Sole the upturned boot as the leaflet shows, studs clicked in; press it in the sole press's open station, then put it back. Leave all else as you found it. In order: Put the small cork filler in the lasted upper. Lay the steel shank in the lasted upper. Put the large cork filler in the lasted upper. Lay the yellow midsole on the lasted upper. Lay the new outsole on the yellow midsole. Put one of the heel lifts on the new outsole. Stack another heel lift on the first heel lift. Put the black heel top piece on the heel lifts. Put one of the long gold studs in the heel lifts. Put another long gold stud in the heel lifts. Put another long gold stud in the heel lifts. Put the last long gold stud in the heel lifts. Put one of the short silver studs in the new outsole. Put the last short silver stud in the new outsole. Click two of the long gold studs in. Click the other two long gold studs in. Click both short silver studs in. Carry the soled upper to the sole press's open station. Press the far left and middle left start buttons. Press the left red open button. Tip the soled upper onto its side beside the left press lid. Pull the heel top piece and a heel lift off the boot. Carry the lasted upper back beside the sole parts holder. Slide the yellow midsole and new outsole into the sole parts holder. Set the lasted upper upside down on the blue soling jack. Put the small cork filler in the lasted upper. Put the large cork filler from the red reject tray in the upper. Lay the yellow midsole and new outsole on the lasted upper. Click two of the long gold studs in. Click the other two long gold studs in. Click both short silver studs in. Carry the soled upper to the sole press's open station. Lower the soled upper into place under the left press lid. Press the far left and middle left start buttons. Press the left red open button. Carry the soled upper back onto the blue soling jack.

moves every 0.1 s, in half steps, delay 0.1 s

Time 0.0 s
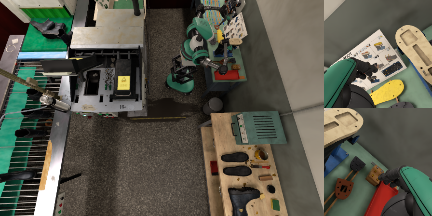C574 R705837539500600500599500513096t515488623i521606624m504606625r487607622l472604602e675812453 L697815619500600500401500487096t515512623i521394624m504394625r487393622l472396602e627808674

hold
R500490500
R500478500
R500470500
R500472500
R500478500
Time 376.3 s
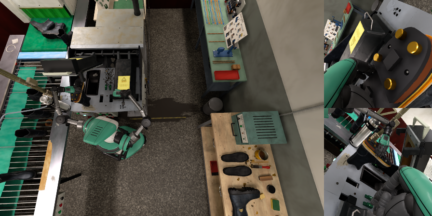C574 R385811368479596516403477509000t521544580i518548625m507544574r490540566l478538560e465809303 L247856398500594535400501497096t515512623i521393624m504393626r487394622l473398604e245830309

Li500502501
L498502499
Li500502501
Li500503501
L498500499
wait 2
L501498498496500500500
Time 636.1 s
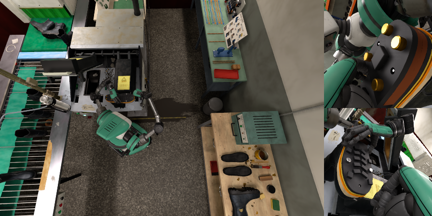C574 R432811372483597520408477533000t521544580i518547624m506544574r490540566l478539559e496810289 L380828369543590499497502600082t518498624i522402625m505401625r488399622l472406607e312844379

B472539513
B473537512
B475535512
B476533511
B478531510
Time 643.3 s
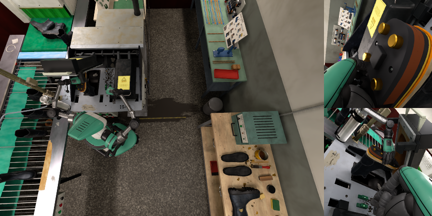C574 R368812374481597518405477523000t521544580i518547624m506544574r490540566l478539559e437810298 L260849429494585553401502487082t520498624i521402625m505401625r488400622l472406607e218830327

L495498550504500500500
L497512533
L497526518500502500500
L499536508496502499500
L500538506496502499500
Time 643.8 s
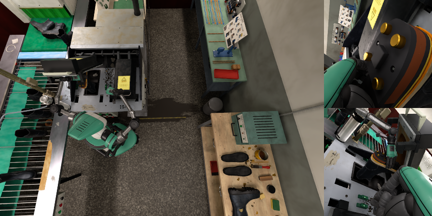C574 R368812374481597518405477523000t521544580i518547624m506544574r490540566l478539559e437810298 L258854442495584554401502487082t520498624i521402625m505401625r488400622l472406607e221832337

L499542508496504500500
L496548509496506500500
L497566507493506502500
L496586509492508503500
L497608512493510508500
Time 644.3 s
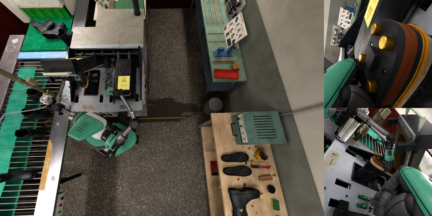C574 R368811373481596518405477523000t521544580i518547624m506544574r490540566l478539559e437810298 L257863446500586550401506489082t518498624i517402625m505401625r488400622l472406607e223834342

L499496504500500500500
hold
hold
L513484494510504506500
L513484494
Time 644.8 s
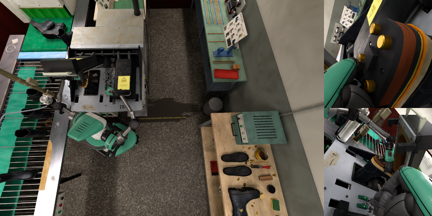C574 R368811373481597518405477523000t521544580i518547624m506544574r490540566l478539559e437810299 L254866447503589545401510487081t518498624i516402624m504401625r487400622l472406607e224835345

hold
hold
hold
L502494494
hold
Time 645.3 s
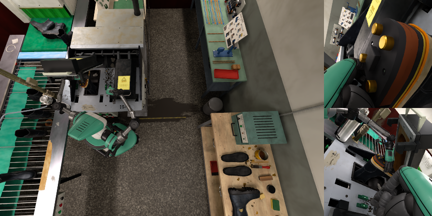C574 R368811374481597518405477523000t521544580i518547624m506544574r490540566l478539559e437810298 L256864447502588547401508489082t519498624i519402625m506401625r488400622l472406607e224834344

hold
hold
hold
L504502500506500502500t499467497i500517502m499510500r500504501
L507502505505500504500t500497500i500502500m500501500r500501500
L509502506506502507500t500501500i500499500m500499500r500499500l500499500
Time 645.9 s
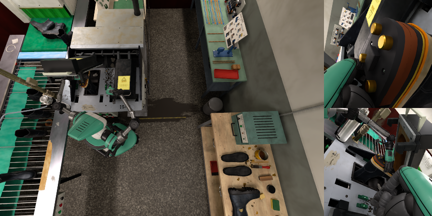C574 R368811374481597518405477523000t521544580i518547624m506544574r490540566l478539559e437810298 L256864448502588548401508489082t520498624i519401625m506401625r489399622l472406607e224834344

L510502506506502507500t499501500i500499500m500498500r500498500l500498499
L507504503506502507500t498501500i501498501m500498500r500497500l500497499
L506508500506504507500t498500500i501497500m500497500r500497500l500496498
L503514497507504505500t496505499i502493499m500494500r500496500l500493497
L499520497507504505500t494512498i503493498m499495500r499497500l500492496
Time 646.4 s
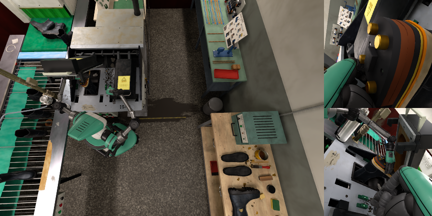C574 R368811374481597518405477523000t521544580i518547624m506544574r490540566l478539559e437810298 L257864450499586551401505489091t522504624i518398625m506398625r488396622l472403606e225835346

L497528497506506507500t493513497i504494498m499497500
L497532497t494509497i504498499
L500532494503506508500t496503498i505498499
L500532494t498499500
L503530493t500497501i506497499
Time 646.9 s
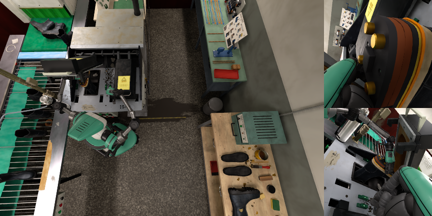C574 R368811374481597518405477523000t521544580i518547624m506544574r490540566l478539559e437810298 L256865451501585553401507491096t512517620i518395624m505394625r488393622l472396602e225835346

L503530493t501495502
Lt502494502i507496499
Lt502494502
Lt502494502i507497499
hold
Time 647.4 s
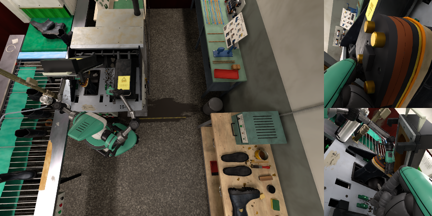C574 R368811374481597518405477523000t521544580i518547624m506544574r490540566l478539559e437810298 L256865451501585552401507490096t514510623i520392623m505394625r488393622l472396602e225835346

Lt502497501i506500500
Li506501500
Lt502499500i505502501
Li505502501
hold
Li505502501
hold
Li504502500
hold
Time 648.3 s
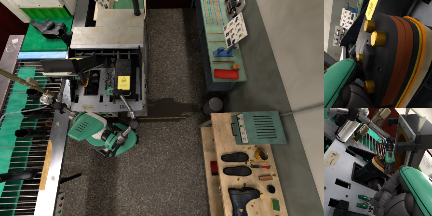C574 R368811374481597518405477523000t521544580i518547624m506544574r490540566l478539559e437810298 L256865451501585552401507490096t516509623i522393624m505394625r488393622l472396602e225835346

hold
Li504500500
Li504502501
Li504504502
Li503505502
Li503506502
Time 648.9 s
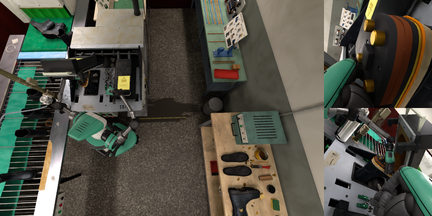C574 R368811374481597518405477523000t521544580i518547624m506544574r490540566l478539559e437810298 L256865451501585552401507490096t516508623i521397625m505394625r488393622l472396602e225835346

hold
Lt500499500i503505501
hold
Lt499499500i503504501
hold
Li503503501
Li503504501
hold
L504526491506504511500i503504501
Lt499499500i503504501
hold
L503528493i503504501
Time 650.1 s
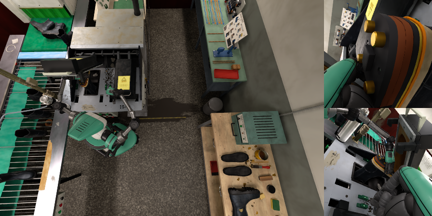C574 R368811374481597518405477523000t521544580i518547624m506544574r490540566l478539559e437810298 L256865451501585552401508490096t516509623i521402626m505394625r488393622l472396602e225835345

R500500500
Li503505501
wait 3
Li503504501
hold
L503526493504504510500t499495501m499505500r500504500l500502501
L506522491501504509500
L506518491499504508500i503505501l500502501
L507514492497506507500m500501500
L507512492496506505500
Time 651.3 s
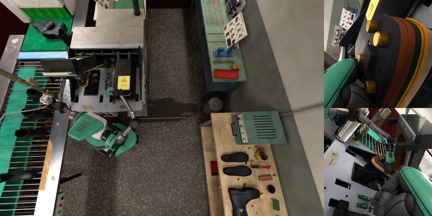C574 R368811374481597518405477523000t521544580i518547624m506544574r490540566l478539559e437810298 L256865451502587550401508490092t514509623i521404626m504398625r488397622l472398604e225835347

L507508492496504505500
L508506490499504504500i502504501
hold
Lt501495501
Li501504501
Lt502495501
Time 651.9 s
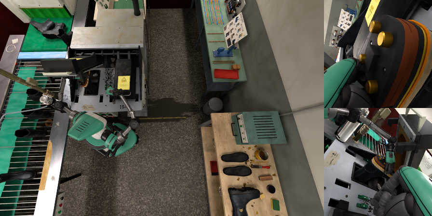C574 R368811374481597518405477523000t521544580i518547624m506544574r490540566l478539559e437810298 L257865451503588547401508491093t514509623i521404627m504398625r488398622l472398604e226836348

L505508493499502504500i501504501
L506506496499500504500i501504501
L509504499t501493503i500502501m500504500r500502500l500499500
L507502498501500503500t501495501i500497499m500505500r500504500l500501500
Lt501494502i500496499m500505500
L505504493t501495501i500497499m500505500r500504500l500505502
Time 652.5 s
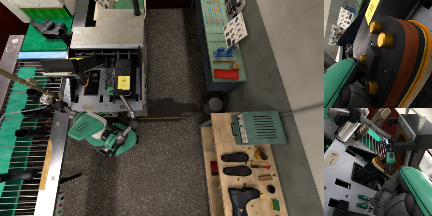C574 R368811374481597518405477523000t521544580i518547624m506544574r490540566l478539559e437810298 L257865452501589546401507490094t514510623i521401626m504402625r488400622l473400605e227836349

Lm500505500r500504500l500505503
Lm500505500r500504500l499505502
Lt501494501i501501500m500501500r500504500l499501500
Lt501472503i500512502m500505500
Lt502451499i500523503m500511499r500505500
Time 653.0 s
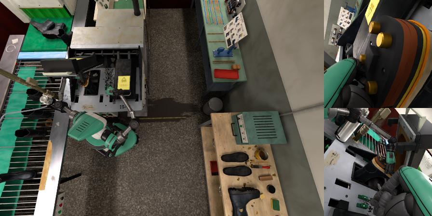C574 R368811374481597518405477523000t521544580i518547624m506544574r490540566l478539559e437810298 L257865452501588547401507490091t515509623i520400626m504406625r488405622l472407608e226836349

Lt504438493i500528502m500517499r500508500
hold
Lt504440491i500525500m500519498r500509500l501501501
Lr501509500
L504506495
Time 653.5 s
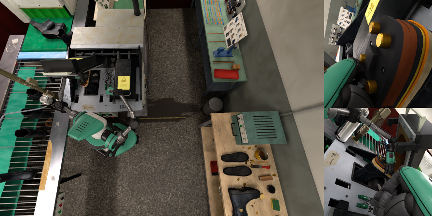C574 R368811374481597518405477523000t521544580i518547624m506544574r490540566l478539559e437810298 L257865452501588547401507489084t514505624i520406626m504406625r487407621l472406608e226836349

hold
L506508496
hold
hold
L506510496
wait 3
L506508496501502503500
L507504498
L507502498503502503500
